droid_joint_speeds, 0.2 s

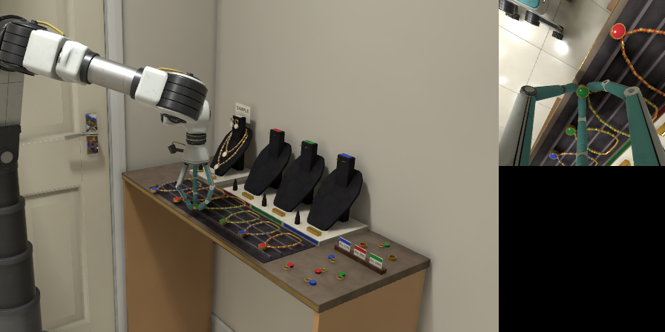R joints 70 58 -99 115 68 -72 68, 483 -267 33, 0 0 -100, 99 -12 0, 17, tips 0 -14 198, 13 8 199, -13 8 199. Torso joints 495. Base. Camera -541 -1544 722, 66 68 -32, 72 -69 4

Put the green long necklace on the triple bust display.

[0.04, 0.00, -0.03, 0.01, 0.02, 0.01, 0.00, 0.99, 0.000, 0.000, 0.000, 0.000, 0.000, 0.000, 0.000, 0.000, 0.000, 0.003, 0.000, 0.000, 0.00]
